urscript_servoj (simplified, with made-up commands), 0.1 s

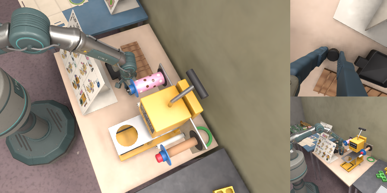R joints 27 67 68 -1 46 -25, 637 -315 775, -1 0 -100, 3 100 0, 31. Torso joints 210. Base. Camera 394 -692 1763, 27 26 -93, 80 -59 7
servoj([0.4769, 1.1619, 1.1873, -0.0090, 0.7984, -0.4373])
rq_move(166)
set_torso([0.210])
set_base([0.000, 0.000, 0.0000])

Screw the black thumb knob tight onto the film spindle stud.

servoj([0.4768, 1.1562, 1.1894, -0.0087, 0.8025, -0.4375])
rq_move(181)
set_base([0.000, 0.000, 0.0006])
